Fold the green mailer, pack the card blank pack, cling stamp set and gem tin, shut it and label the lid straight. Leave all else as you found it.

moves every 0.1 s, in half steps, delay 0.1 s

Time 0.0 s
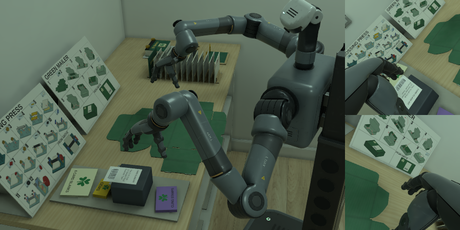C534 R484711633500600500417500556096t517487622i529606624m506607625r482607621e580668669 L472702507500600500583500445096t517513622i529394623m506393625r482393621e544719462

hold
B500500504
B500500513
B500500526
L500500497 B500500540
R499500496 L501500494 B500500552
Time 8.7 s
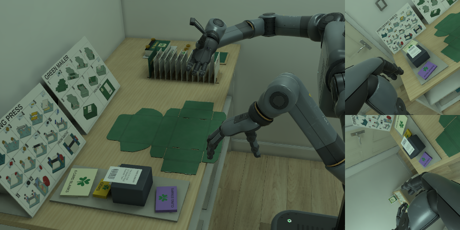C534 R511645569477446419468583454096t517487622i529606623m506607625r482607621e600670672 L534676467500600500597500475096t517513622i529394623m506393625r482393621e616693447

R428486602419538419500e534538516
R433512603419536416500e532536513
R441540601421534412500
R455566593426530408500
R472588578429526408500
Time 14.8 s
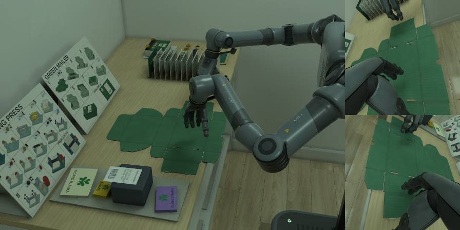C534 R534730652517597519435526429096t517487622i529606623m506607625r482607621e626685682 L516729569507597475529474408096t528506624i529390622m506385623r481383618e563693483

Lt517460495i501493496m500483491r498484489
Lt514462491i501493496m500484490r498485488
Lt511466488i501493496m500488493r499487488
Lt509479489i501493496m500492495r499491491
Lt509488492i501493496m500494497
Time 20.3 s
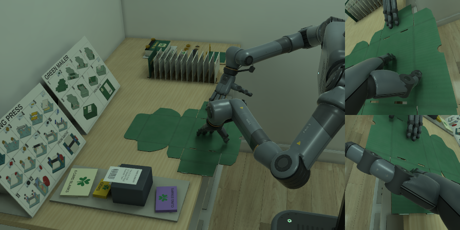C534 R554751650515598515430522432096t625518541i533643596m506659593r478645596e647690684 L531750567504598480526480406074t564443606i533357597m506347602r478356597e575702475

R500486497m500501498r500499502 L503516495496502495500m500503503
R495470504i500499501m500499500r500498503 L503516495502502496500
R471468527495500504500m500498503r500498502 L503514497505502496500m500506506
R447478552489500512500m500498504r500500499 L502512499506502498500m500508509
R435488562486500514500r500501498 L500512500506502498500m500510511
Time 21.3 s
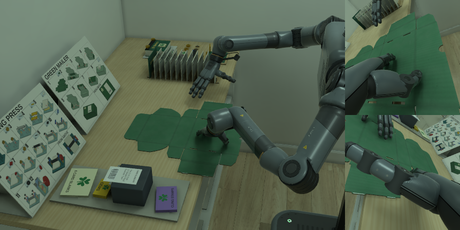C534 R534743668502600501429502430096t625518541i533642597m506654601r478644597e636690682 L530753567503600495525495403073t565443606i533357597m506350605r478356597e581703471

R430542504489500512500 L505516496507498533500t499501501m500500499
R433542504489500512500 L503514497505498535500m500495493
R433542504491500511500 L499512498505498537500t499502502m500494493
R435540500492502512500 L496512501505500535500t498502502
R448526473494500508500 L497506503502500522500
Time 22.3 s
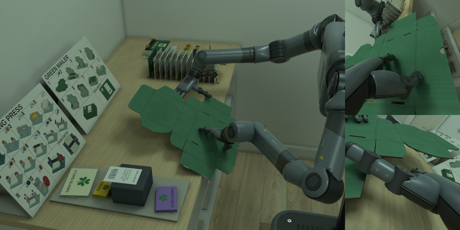C534 R503757654486598485433479429096t625518541i533643596m506653601r478644597e609698664 L530756567466594505524514404076t564443607i533357597m506344598r478356597e597710466

R483504457498498501500 Lm500497496
Lt501500499m500502503
Lt497503502m500504506
R503500500 Lt493504503m500505506
Lt490504504
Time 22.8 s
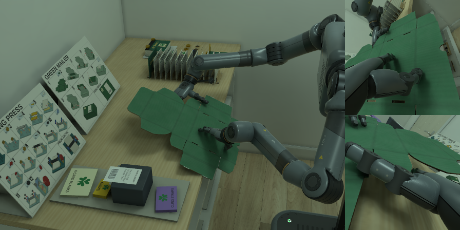C534 R500757646486598483434478428096t625518541i533643596m506653601r478644597e607699662 L530756567466594505524513404075t566442605i533357597m506344597r478356597e597710466

R500500500 L499502498t491502503m500503503
Lt495500501m500505506
Lt501498500m500507508
R497502500 Lt508496498m500508509
R496502498 Lt511496497m500508509
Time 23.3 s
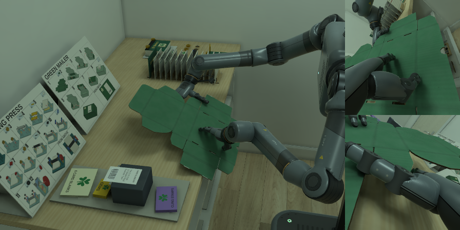C534 R501757646485598483434478428096t625518541i533643596m506653601r478644597e607699662 L530756568466594505523514404076t558444607i533357597m506347601r478356597e597710466

Lt512498497m500506507
Lt512501497m500504503
hold
R501500502
L499504498496500493500
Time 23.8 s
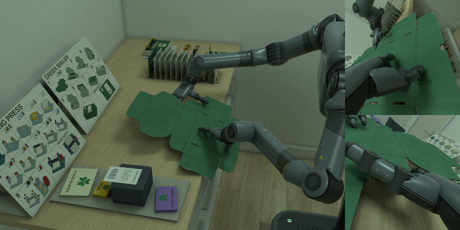C534 R500757646486598483434478428096t625518541i533643596m506653601r478644597e607698662 L530756568466594506523514404069t574440602i533357597m506351605r478356597e597710466

R498500501498500501500 L500502497493500480500t500505499m500495496
R497500500500498503500 L500500497491500471500t503514501
R497498500500498503500i500499501 L499498498490500466500t501510501m500495494
L499500498489500465500t496498499m500497496
R498500501 L500504497490500472500t495492499m500495493
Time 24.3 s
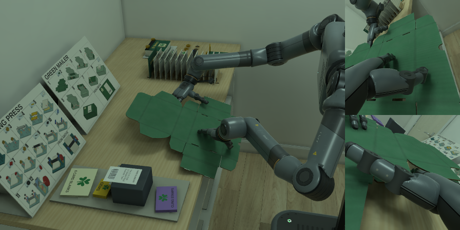C534 R500757646484597483435477428096t625518541i533642597m506653601r478644597e607699661 L530755567486599501525504403083t577451603i533357597m506345599r478355596e586705467

Ri500500499 Lt496492499m500495492r500502502
Ri500501498 L500508497495498494500m500496493r501505505
Ri500503497 Lt499498500m500500499r501507508
Ri500503497 L500506500m500502503r501510511
R500498500 Lm500502503r501512512
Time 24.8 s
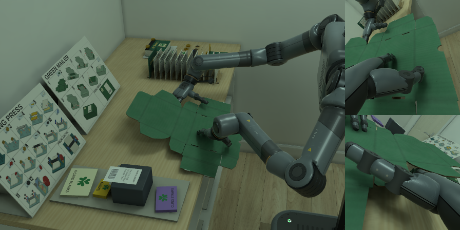C534 R500757646484597483435477428096t625518541i533643596m506653601r478644597e606698661 L531755567494600499526500403076t572442601i533357597m506342595r478354594e584704468

Ri500501499 Lr501511512
R500500500i500501500 L500500500500500500500m500499498
Ri500499502 Lm500497495r501508509
Ri500497503 Lm500498497r501506506
Ri500501498 L500506497m500499499r500502502
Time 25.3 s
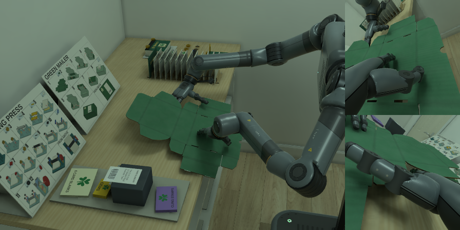C534 R500757646484597483435477428096t625518541i533643597m506653601r478644597e607699661 L530754567492600500525502403074t572441601i533357597m506344598r479359601e585704468

Ri501505493 Lm500500501r500499498
Ri501504493 Lm500501501r500496495
R499498498 L502512496494500492500m500502503r499495493
Ri500499501 L502516490489500483500m500503503r499495494
R496498498498498501500i500497505 L501520489487500475500m500505506
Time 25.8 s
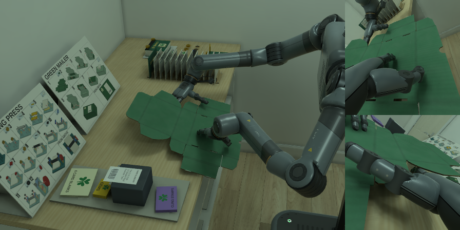C534 R500757646484597483435477428096t625518541i534645592m506653601r478644597e606699661 L530755567494600499525501403075t572441601i533357597m506343597r478355595e585704468

Ri499496507 L501524489486500467500t499499500r500502503
R499476498497492503500i499495507 L501522492488500473500t499499499m500512515r501508510
R506446498493486504500i499496505 L502520493489500483500t499499499r501510513
R513430497494478505500i500499500 L504518492489500491500t500504501r501511513
R520430493495470504500i501505494 Lt501511503i500502501m500513515r501513514
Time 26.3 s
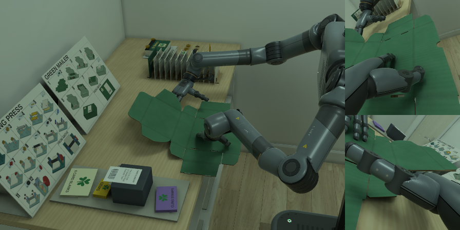C534 R501750646484596479441473424096t625518541i533637603m506653601r478644597e606696663 L530756566510599496524494403075t571441601i533357596m506342595r478353593e580702470

R526436491502466499500i501505494 Lt498504502i500501501m500513515r501511512
R530444486506466495500 Lt497498500m500514515r501511511
R531452482512466493500i501505494 Lt496495499i500499499
R533460480516468492500 Lt497498500r501509509
R538468476522472492500i501505494 L507524489t497498500m500514514
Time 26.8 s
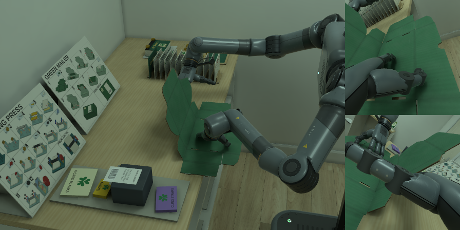C534 R509735643492598480466479408096t625518541i533638602m506653601r478644597e605690667 L530755566509600498524495403076t568444602i533358597m506345599r478356597e580702470

R544472471523474494500i501505494 Lt497498500
R554482468522480495500i501505494 Lt497497499m500514514r501508508
R564494467519490495500i501505494e540500532 Lt497497499m500514514
R550504476512496495500i501505494 Lt499499501r501507507
R522504489i501505493 Lt500501502
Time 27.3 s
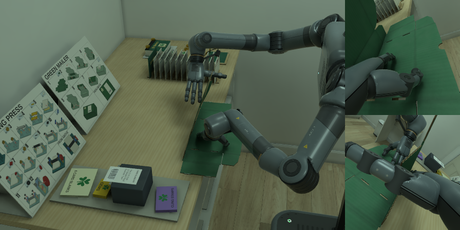C534 R523730636499600499481499402096t625518541i533643597m506653601r478644597e612689673 L531755566509600498524496403072t564440602i533357596m506345599r478356597e580702470

R500502497502498499500i501505493 Lt501501502m500514514r501506506
Ri501504493 Lt499501501
Ri501504493 Lt497500499
R498500501i501504493 Lt499504500r501505506
R498490525503506497500 Lt500506501
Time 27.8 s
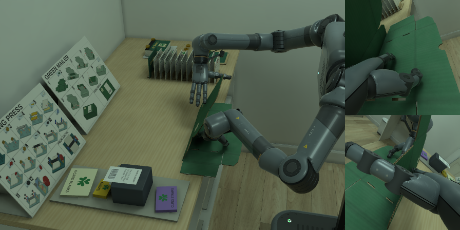C534 R524730635500600500482500402096t625518541i534647591m506653601r478644597e612689673 L531755566510599498524495403072t563440603i533357596m506345599r478356597e580702470

R496474561509516498500i501504493 Lt499500500
R494468583512522498500i500503494 Lt497495498
R495470590512524495500i500502496 Lt495492496r501505506
R491484589512520495500i500501498 Lr501505505
R488500588510512497500i500500501 Lt500499500r500502502
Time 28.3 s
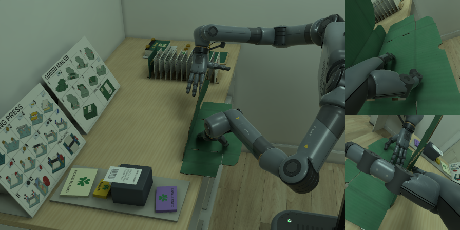C534 R524723653503600508466509406096t625518541i534649587m506653601r478644597e615683678 L531755566510600498524495403070t559437600i533357596m506345599r478355597e580702470

R486508580510508497500i500499501 Lt502503503r500499499
R490504547i500498503 Lt503504504r500501500
Ri499494508 Lt503504504m500514514r500500499
R497502500i499494508 Lr500499498
Lt502504502r500502501
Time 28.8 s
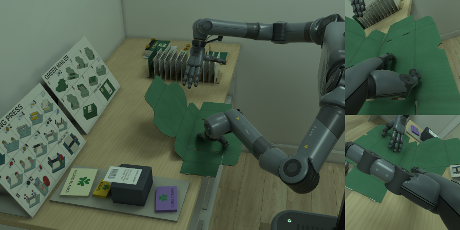C534 R523724666506599513461514409096t625518541i534645594m506653601r478644597e613681678 L531755566510599497524495403071t560438602i533357596m506344598r478354594e580702470

R497502500i500499501 L497502500500500500500t502505501r500504504
Lt501506500r501505507
Lt500503499m500513513
Lt500499500m500509508r500499500
Lm500506506
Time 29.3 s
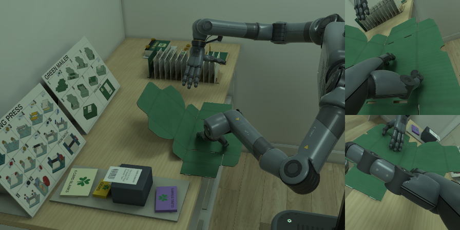C534 R523724666506599513461514409096t625518541i533643596m506653601r478644597e613681678 L530754566509600500524498403073t562443602i533357596m506350604r478358600e580702469

R499502511502502499500 L503514495492500496500t500498501m500503504r500498497
R498504535503506497500 L506524492484500493500m500501502
R493518545506508498500 L508526491482498491500t500499501m500501501
R479548528507504496500 L506526495t499498499m500502502
R468574506509502495500 L503524497486500493500t500501499m500501501r500503504
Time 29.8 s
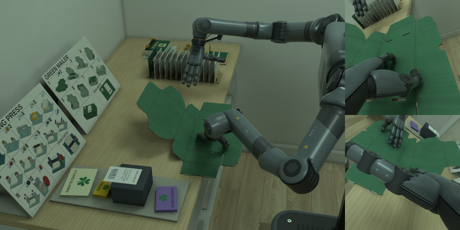C534 R522725672507599515458517411096t625518541i533643596m506653601r478644597e613680678 L531755565510599497525494403073t561440603i533357596m506344598r478354595e580702470

R464582491509500495500 Lt502508501m500505505r501506507
R470568489509500498500 L503522497t504513503m500508510r501507509
R483536496 Lt504513503m500513515r501508510
R494510499 Lt504513502m500513514r501509510
hold
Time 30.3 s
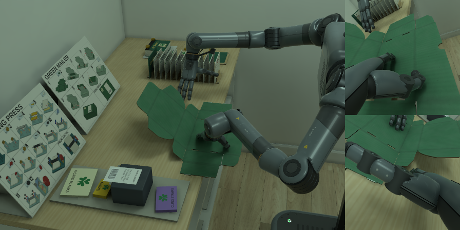C534 R516741672510597522458524412096t625518541i533643596m506653601r478644597e605684670 L531755565510599497525494403082t563449603i533357596m506344598r478354596e580702470

hold
Lt492477493m500503504r500501500
Lt495482498m500505506
R496504501 Lt494481497m500506508
Lt496489499r501504506
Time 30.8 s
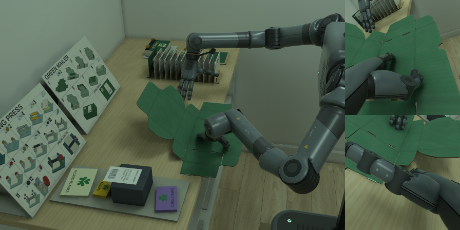C534 R516741672510597522458524412096t625518541i533643596m506653601r478644597e605684670 L531756565510599497525494403071t560438600i533357596m506343596r478353593e580702470

Lt499495500m500510512r501506508
Lt500499500m500513515
Lt501505500m500513515r501511512
Lt506508502m500513514r501513513
Lt524524501r501513513
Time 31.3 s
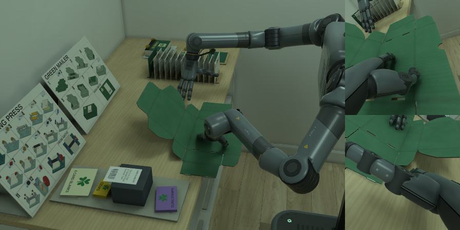C534 R516741672510597522458524412096t625518541i533643596m506653601r478644597e605684670 L531755565510599497524495403070t561437602i533357596m506344598r478355596e580702470

Lt527535499m500511511
Lt525532493m500511511r501511510
Lt523535483m500512512r501509508
Lt520536477m500513513r501507507
Lt517527476m500514513r501506506
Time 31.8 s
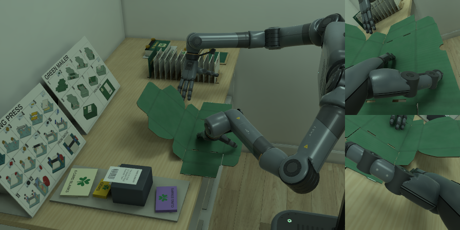C534 R516742672510597522458524412096t625518541i533643596m506653601r478644597e605684670 L531755566509600498525495403096t599482593i533357596m506346600r478357598e580702470

Lt512516476r501505505
Lt509504479r500504504
Lt508498481m500512512r500503504
Lt507494482m500511511r500502503
Lt506493483m500510511
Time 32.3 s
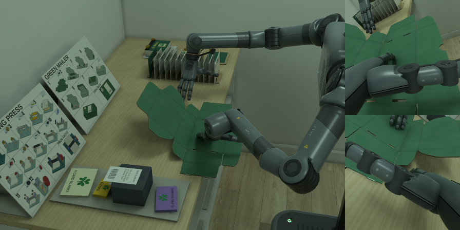C534 R516742672510597522458524412096t625518541i533643596m506653601r478644597e605684670 L531755566509600497525495403096t618501558i533357596m506346599r478356597e580702470

Lt505492483m500509510
R496504498499498498500 Lt504494487m500508510
R496512477499490498500 Lt502496492m500509511r500502502
R497522450500480500500 Lm500511513r500501501
R501522436502478499500 Lm500513514r500501500
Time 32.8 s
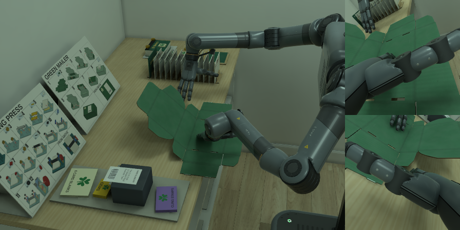C534 R516742670510597521461524411096t625518541i533643596m506653601r478644597e604684670 L531755565510599497525495403096t625492537i533357596m506343597r478354595e580702470

R510514437500480497500 Lm500510512r500502502
R535504439499482496500i501506493 Lm500508509r500504503
R553488448i502512487 Lm500506506r500503503
R565480453i502513487e556504539 Lm500500501r500502503
R570490449 Lm500494492r500503505
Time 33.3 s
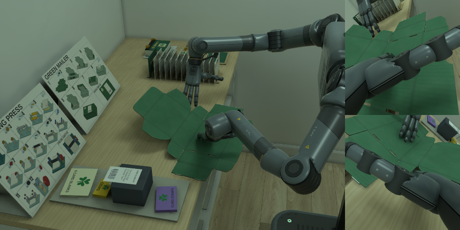C534 R522739658506597522470523407096t625518541i532633605m506653601r478644597e613687674 L531755565509600498524496403096t625491536i533357596m506347602r478357598e581702469

R561506439i502512486 Lr501504506
R545504439i500502497m500501499 Lm500495492r501506507
R520512436i500498502m500504494 Lr501509511
R493518435i500497505m500505493 Lm500499498r501505506
R469532438i500497504 Lm500503505r500500499
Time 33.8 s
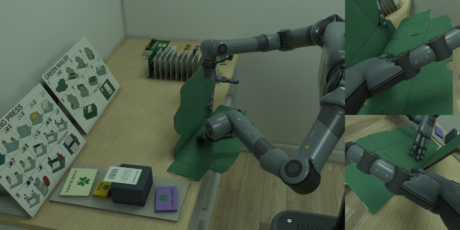C534 R534740644507597523473524407096t625518541i534645594m506653602r478644597e620690677 L531755565509600497525494403096t625491536i533357596m506340592r478354595e580702469

R460538442i500499501 Lm500504506r500497496
R486508462i500501498 Lm500504505r500500499
R522464476i501504494m500505493 Li500500501m500506508r500504505
R545436488500498500500i501505493 Li500502503m500510512r501506508
R549426496i501507491m500505493 Li500503505m500513516r501512513
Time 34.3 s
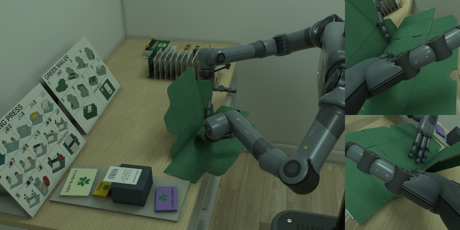C534 R533742635507597524471525408096t625518541i533641598m506652603r478644597e618692675 L531755565509600498524496403096t625491536i534355594m506340592r478351591e581702469

R544420515i501508490 Li499506507r501513514
R537418535i501509488 Lm500513515r501513514
R518442531i501510486m500505493 Li500497496m500514514r501512512
R505476512i501508488 Li501495494m500514514
Ri500503497m500502497 Lr501508508
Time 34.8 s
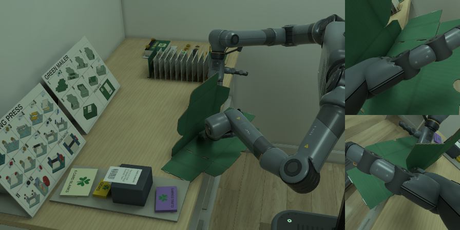C534 R543726641506597524473525407096t625518541i534648589m506655599r478644597e626686681 L531755566509600498523496403096t625491536i533360600m506346600r478357599e580702470

Ri499496507m500501499 Li501495494m500511512r501506506
R493502501i499493510 Lr500504505
R493502516i498488514m500501499 Li500498497m500512512r500503503
R494502536i499491510m500499501 Lm500512512r500502502
R493502548 Lm500511512r500501500
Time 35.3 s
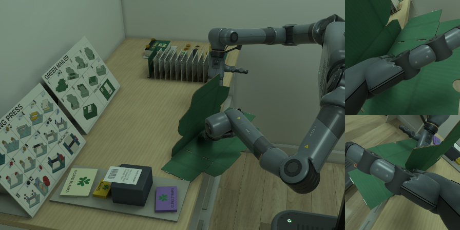C534 R543725642507597523474524407096t625518541i533641598m506656598r478644597e625686681 L531755566509600497523495403096t625491536i534355594m506345600r478356598e580702470

R494504546i500501498m500499501 Lm500512512
R496502548i501505495m500499501
R498500554i501506494 Lm500512512r500503503
R502500558m500498501 Lm500514514r500504505
R506500563i500501498m500499500 Lr501505507
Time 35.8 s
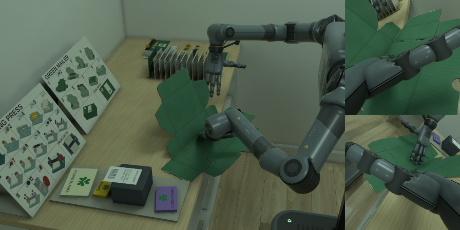C534 R543725656507597523474524406096t625518541i533642598m506653601r478644597e629683684 L532755566510599497523495403096t625491536i533357597m506344598r478355595e580702470

R507498565i500501498
R507498562i500502497 Lr501506507
R502500540i501504495m500501500 Lm500512513
hold
R496502501 Lm500511512r500504503
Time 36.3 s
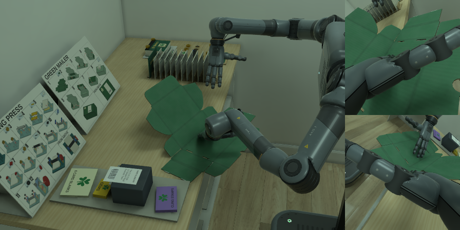C534 R546724670507597523474523406096t625518541i533643597m506653601r478644597e632681686 L531755566509600497523495403096t625491536i533357597m506345599r478356597e580702470

Ri500500499 Lm500512513r500502501
R494502502 Lm500514514
R485506510i500500499 L498524494
R476510518502504499500i500503496 L499522496485494492500m500514514r500503505
R470512523 L502524499485490492500m500514514r500504506
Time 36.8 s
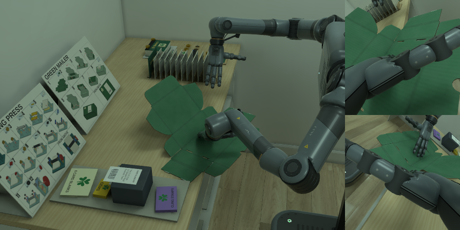C534 R544725671507597523473524407096t625518541i533642598m506653601r478644597e630681685 L531755566510600497523495403096t625491536i533357597m506345599r478356596e580702470

R468512524500504500500 L501524502484488493500m500514514
R468512524500504500500i500502498 L501524507482486494500m500514514
R468512524500506500500 L501524510482482494500r500499499
R468514524i500500499 L502524514482480494500r499495493
R467514523500504500500i500498502 L503524516482480494500
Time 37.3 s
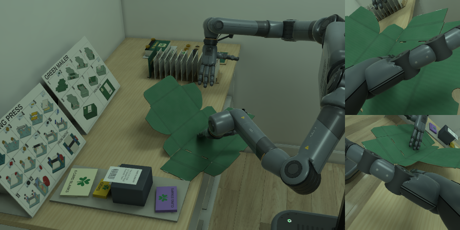C534 R537727677508597523469524408096t625518541i534645594m506653601r478644597e623681683 L532755568508600497533495406096t625491536i533357597m506347601r478356597e582704471

R466516515503504500500 L505522519482480494500r499495493
R464518510503504500500 L507522520482480494500r500497496
R462520508500504500500 L505522522484480493500r500500499
R462520508 L504522520484480493500m500512512r500503503
R463520505500504500500 L504524520482482491500m500511511r500504505
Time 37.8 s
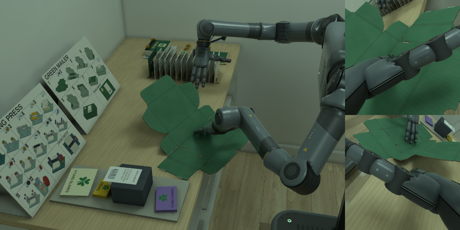C534 R529731681509597523466524409096t625518541i533643596m506653601r478644597e614682678 L533754574505600496549494413096t625491536i533357597m506348602r478353593e583709476

R463518505 L504522517482484491500m500510510
R463520505500504500500 L504522515484486493500m500510510
R463520505500504500500 L503522513485490492500
R464520507500504500500 L502522509487492490500m500509509
R464518507 L501524504m500508509
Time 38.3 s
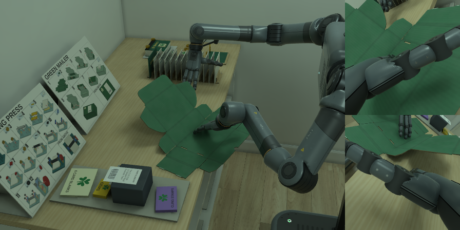C534 R521735682510597522463524410096t625518541i533643596m506653601r478644597e606681673 L534754578504600494559493419096t625491536i533357597m506348602r478356597e583712480

R475514505500502500500 L501524502m500507508
R488506502 Lm500508508
Lm500508508
Lm500507508
Lm500510510
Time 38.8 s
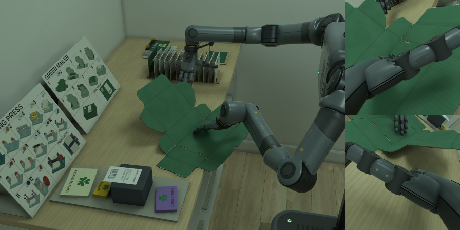C534 R516737682510597522461524411096t625518541i533643596m506653601r478644597e601680669 L534755579504600493560492421096t625491536i533357597m506345599r478356597e583712481

Lm500511512
R497504503 Lm500512512
R495506504 Lm500514514
hold
hold
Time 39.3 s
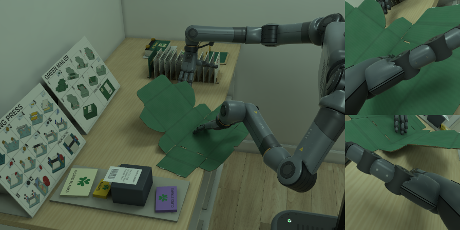C534 R516737683510597522461524411096t625518541i533643596m506653601r478644597e601680669 L534754579504600493560492421096t625491536i533357596m506346600r478356597e583712481

Lm500513513
R498502501
Li499506507m500512512r501508508
Lm500511512
Lr501508508
L505522496488500489500i499504504r501511509
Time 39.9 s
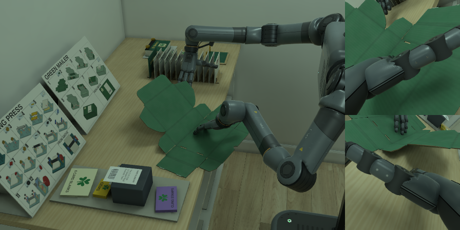C534 R516737683510597522461524411096t625518541i533643596m506653601r478644597e601680669 L534754580504600493560492420096t625491536i533360601m506347601r479359601e583712482

Lr501513511
Lm500510510r502514511
Lm500508508r502515511
L505526493m500506505r502515511
Li500503502m500503503
Lm500502501r502515511
Lm500501500
Li500503503m500499500
